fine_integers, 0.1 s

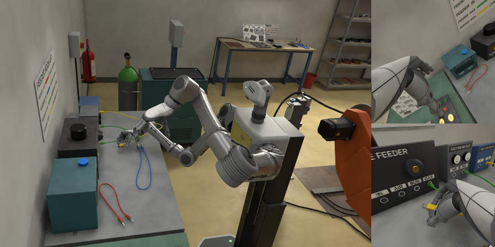R 677 -527 911, 50 47 -73, 73 -68 6, 3, tips 17 36 122, 19 62 124, 7 48 68, -11 47 60. L 579 142 1406, 0 0 -100, -100 0 0, 104, tips 9 10 133, 25 -112 135, 6 -113 135, -11 -113 131. Base. Camera 740 1125 2019, -25 -84 -48, -97 23 9
67678,-52657,91076,-24818,-11086,-10154,331,1725,3595,12230,1876,6244,12368,711,4848,6760,-1110,4680,6015,57910,14159,140595,22212,-22210,-37,10370,876,997,13307,2488,-11246,13485,650,-11257,13531,-1132,-11315,13132,0,0,0

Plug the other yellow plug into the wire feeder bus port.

68062,-52594,93372,-25296,-10589,-10052,0,1625,4895,11780,2132,5001,11725,712,4825,6820,-1109,4688,6018,57902,14169,140597,22203,-22201,-17,10370,876,997,13307,2488,-11246,13485,650,-11257,13531,-1132,-11315,13132,1,-3,-2
